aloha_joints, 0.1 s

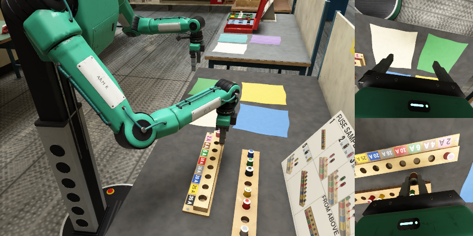R joints 33 10 -52 79 32 -93 56, 562 -41 915, 0 0 -100, 15 99 0, 20. L joints -4 52 -3 112 51 -97 10, 428 459 1022, 1 0 -100, 16 99 0, 110. Torso joints 887. Base. Camera 501 -901 1555, -11 84 -54, 99 12 -3
[-0.078, 0.903, -0.050, 1.960, 0.898, -1.689, 0.175, 1.00, 0.580, 0.179, -0.910, 1.375, 0.554, -1.621, 0.969, 0.19, 0.887, 0.000, 0.000, 0.000]

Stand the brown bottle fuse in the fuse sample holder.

[-0.078, 0.903, -0.050, 1.960, 0.898, -1.689, 0.175, 1.00, 0.586, 0.112, -0.937, 1.342, 0.528, -1.624, 1.010, 0.14, 0.887, 0.000, 0.000, 0.000]
